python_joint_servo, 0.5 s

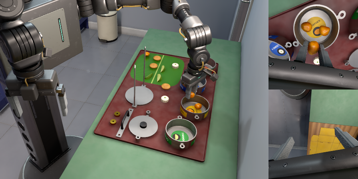R joints 147 30 -126 117 -65 41 -139, 441 -241 362, 0 0 -100, 76 65 0, 110. L joints 99 38 -116 79 -71 11 -60, 588 371 91, 0 0 -100, -19 -98 0, 28. Torso joints 739. Base. Camera 950 -485 867, -48 60 -64, 78 63 1
right.servo_j([2.568, 0.523, -2.193, 2.048, -1.142, 0.713, -2.432])
right.gripper.move(0.110)
left.servo_j([1.731, 0.667, -2.018, 1.381, -1.248, 0.188, -1.044])
left.gripper.move(0.028)
torso.move(0.739)
base.move(0.000, 0.000, 0.000)

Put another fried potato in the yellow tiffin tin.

right.servo_j([2.568, 0.524, -2.193, 2.050, -1.142, 0.713, -2.432])
left.servo_j([1.634, 0.647, -2.029, 1.328, -1.170, 0.147, -1.070])
left.gripper.move(0.027)
